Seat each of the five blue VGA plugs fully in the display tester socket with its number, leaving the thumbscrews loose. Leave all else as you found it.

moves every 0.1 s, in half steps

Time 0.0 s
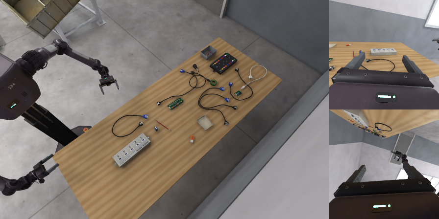C562 R312831328570507571432538563110e214769305 L391823461541507409409497459110e306754513

R498500500 L498498500
R498498500
hold
Re492506500 Le494504504
Re488512502 Le492508506
Re486514502 L496496500e490510506
Re486516502 Le488510506
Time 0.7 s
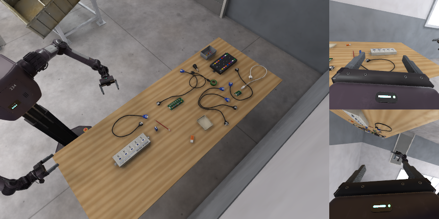C562 R312830327570507571432538563110e212771305 L391823461541507409409497459110e304756514

Re484520502 Le488514506
R498496500e482520502 Le486516508
Re482522504 Le486518508
Re482524504 L498496500e484520508
Re482526504 Le484520508
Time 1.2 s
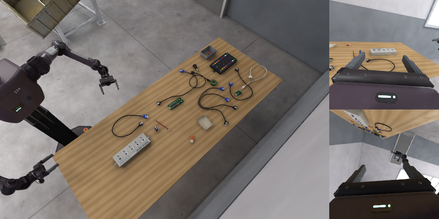C562 R312830328570508571432538563110e207777306 L391823461541507409409497459110e300760516

Re482528504 Le484522506
Re482528504 Le484522506
Re482528504 L498498500e484524506
Re484530504 Le484528504
Re484530506 Le480534500
